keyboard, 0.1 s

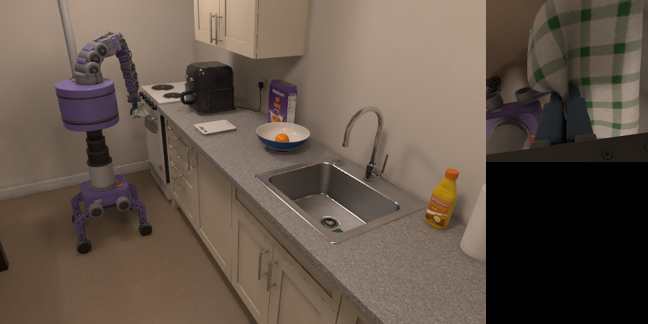R -846 881 2622, 0 100 0, 88 0 48, 8. Base. Camera 1674, 1 45 89, 100 -2 0

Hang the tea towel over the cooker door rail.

> f9 x3
